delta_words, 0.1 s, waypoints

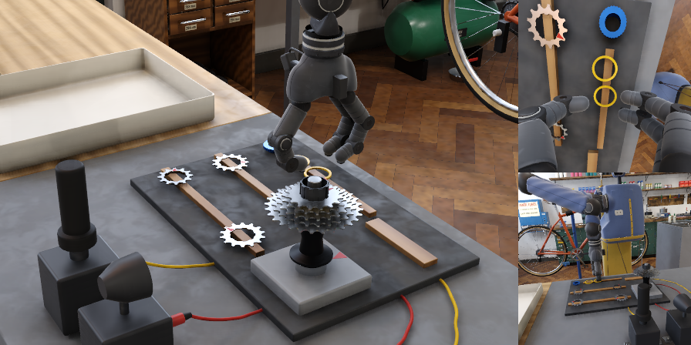R 96 588 1133, 1 100 0, 82 0 57, 46, tips 0 -35 160, 15 33 160, -15 33 160. Camera 630, 0 47 88, 100 -1 0

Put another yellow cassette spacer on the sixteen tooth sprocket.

R up 1 near 1 close 1t500501498i500500500m500500501
